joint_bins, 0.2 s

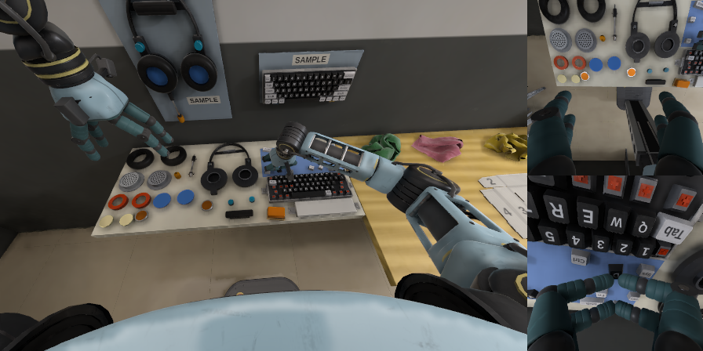R joints 57 31 -70 96 -134 79 139, 543 -93 25, 36 6 -93, -19 98 0, 4, tips 19 -9 109, 19 11 110, -19 6 108, -19 -7 108. L joints 122 61 -95 114 -66 104 -35, 396 240 302, 0 0 -100, 0 -100 0, 112, tips 19 66 131, 19 -66 131, -19 -66 131, -19 66 131. Torso joints 718. Camera 126 -5 557, 57 -5 -82, -8 -100 0

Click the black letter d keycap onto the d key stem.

130 130 130 132 130 132 128 0 128 128 128 128 128 128 128 128 128 128 128 128 128 128 128 128 128 128 128 255 128 128 128 128 128 128 128 128 128 128 128 128 128
